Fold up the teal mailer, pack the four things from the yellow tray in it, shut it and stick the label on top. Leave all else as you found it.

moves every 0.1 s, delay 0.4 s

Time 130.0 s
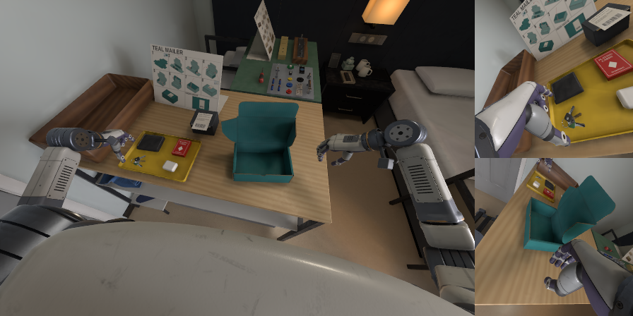C557 R587630330500600499414500551030t515524624i521570625m504570626r488570622l473572609e622606245 L384643349500600500499500400060t515504625i515403626m506457574r490460566l479461559e384606244 E511557

L500508500t500507498i500493498m500500502
L500508500t500500499i500501499
L499507500t500497498i500504499
L499508500i500504497
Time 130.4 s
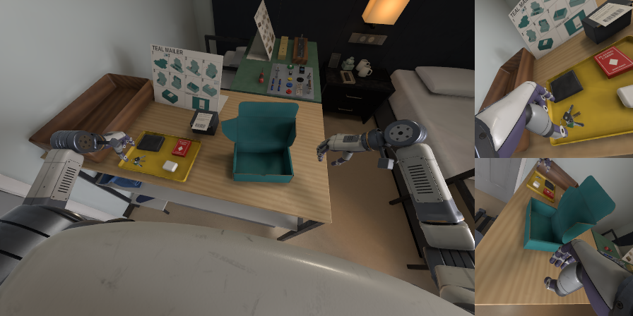C557 R587630330500600499414500551030t515524624i521570625m504570626r488570622l473572609e622606245 L384646349500600500500500400051t515498625i515407626m506457574r490460566l478461559e385607244 E511557

L499508500t500495495i500506493
L500508500500499500500t500496493i500505492
L500508500t500497494i500504493
L500508501t500495491i500504492
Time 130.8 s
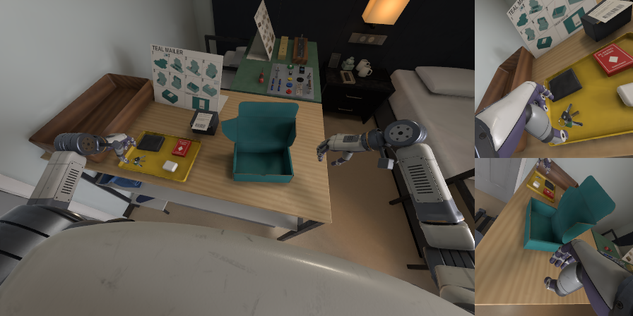C557 R587630330500600499414500551030t515524624i521570625m504570626r488570622l473572609e622606245 L384649349500600500499500400047t515496623i515411624m506457574r490460566l478461560e385608243 E511557

L499508501t500494491i500504492
L499507500t501494492i501504493
L499508499t501495494i501504496
L500508500t501496497i501505498
